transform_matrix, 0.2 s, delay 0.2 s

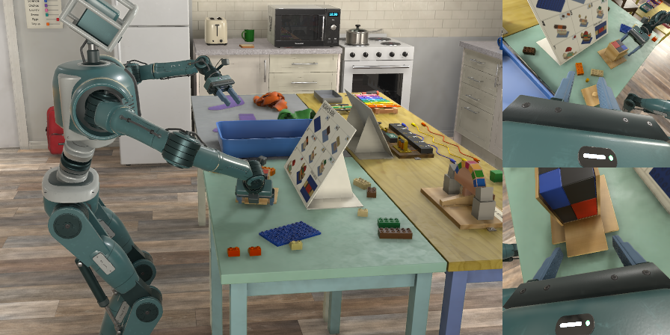R 519 -172 23, 21 68 -71, 95 -30 -1, 93. L 529 288 250, 42 -71 -57, -86 -51 0, 42. Base. Camera 82 -2049 797, 21 92 -32, 98 -22 1
right matrix: 0.222 0.953 0.206 0.519 0.670 -0.303 0.678 -0.172 0.708 -0.012 -0.706 0.023; gripper: 0.093
left matrix: 0.288 -0.862 0.418 0.529 -0.486 -0.508 -0.711 0.288 0.825 0.002 -0.565 0.250; gripper: 0.042
base: 0.000 0.000 0.000

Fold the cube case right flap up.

right matrix: 0.222 0.952 0.209 0.519 0.670 -0.305 0.677 -0.170 0.708 -0.010 -0.706 0.021
left matrix: 0.288 -0.862 0.418 0.529 -0.486 -0.508 -0.711 0.288 0.825 0.001 -0.565 0.250
